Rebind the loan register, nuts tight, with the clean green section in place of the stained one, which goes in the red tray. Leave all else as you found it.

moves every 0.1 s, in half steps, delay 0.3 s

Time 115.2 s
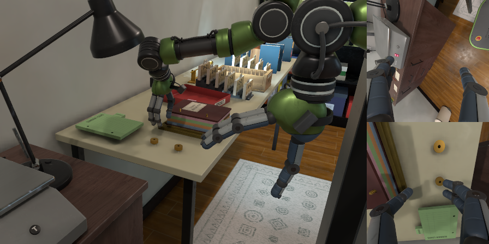C523 R488601501500600499454499411077t500453646i512546648m488546647e563523473 L526568364441581506581559494126t500575645i512426647m488426647e625498340

R592504587
R584506580
R575508569
R555508551
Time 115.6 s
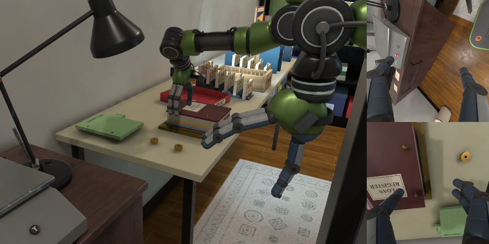C523 R502598515500600499454499411099t500442646i512557647m488557647e571524471 L526568364441581506581559494126t500575645i512426647m488426647e625498340

R537506535
hold
R506504509
hold
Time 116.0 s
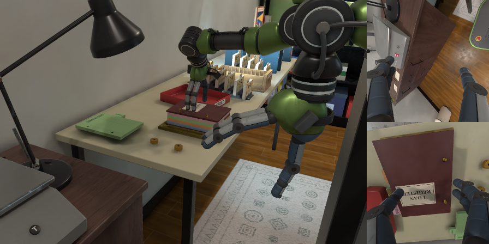C523 R516599527500600499454499411099t500442646i512558647m488558647e576524468 L526568364441581506581559494126t500575645i512426647m488426647e625498340

hold
hold
Rt500499500
Rt500492499i500507499m500507499
Rt500477494i500522495m500522495
